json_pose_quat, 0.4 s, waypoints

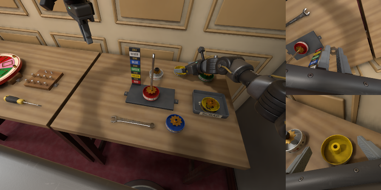R 812 -50 55, 55 61 -57, 74 -67 0, 108. L 538 344 317, 0 0 -100, 59 80 0, 16. Base. Head 15 50. Camera 125 20 567, 62 16 -77, 26 -97 0
{"right": {"position": [0.812, -0.050, 0.055], "rotation": [0.188, -0.810, -0.362, -0.421], "gripper": 0.108}, "left": {"position": [0.538, 0.344, 0.317], "rotation": [0.001, -0.313, -0.950, -0.002], "gripper": 0.016}, "base": [0.000, 0.000, 0.000], "head": [0.261, 0.876]}

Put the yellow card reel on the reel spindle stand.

{"right": {"position": [0.818, -0.048, 0.036], "rotation": [0.187, -0.811, -0.361, -0.421]}, "left": {"gripper": 0.000}}
